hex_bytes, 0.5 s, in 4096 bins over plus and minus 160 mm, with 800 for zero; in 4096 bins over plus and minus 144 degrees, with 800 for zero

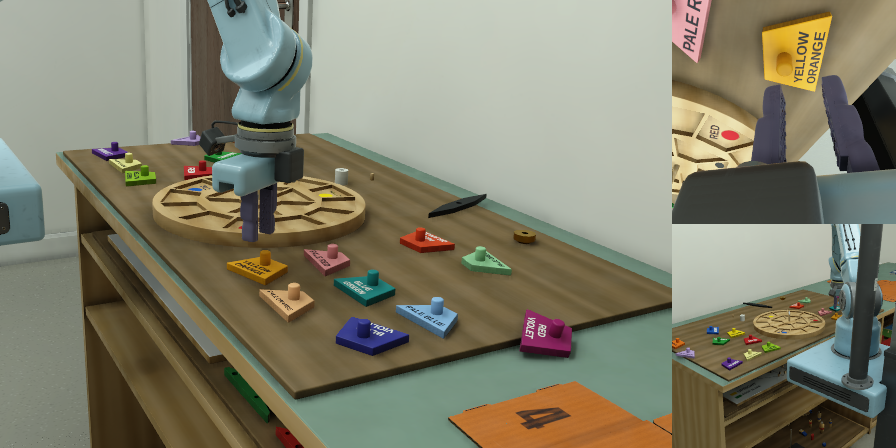R -72 298 906, 0 100 0, -46 0 -89, 25. Base. Camera 1126, 1 31 95, 100 -4 0

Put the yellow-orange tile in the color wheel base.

81A79E890800800800A6E800800800
